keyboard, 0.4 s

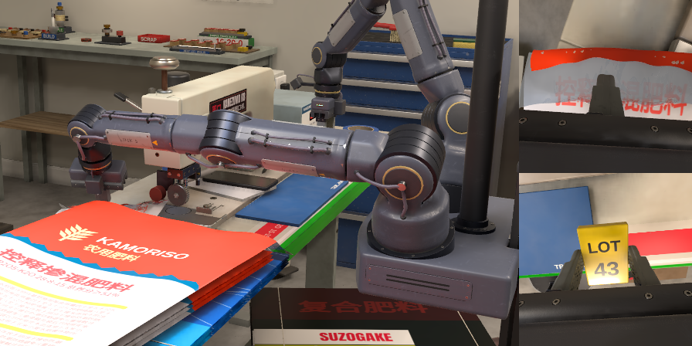R 178 492 2014, 0 100 0, 40 0 92, 54. L -326 570 1691, 4 91 41, 99 1 -11, 0. Base. Camera 586, 1 28 96, 100 -2 0

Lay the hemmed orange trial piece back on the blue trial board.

R> x9 L> d18 s18 e14
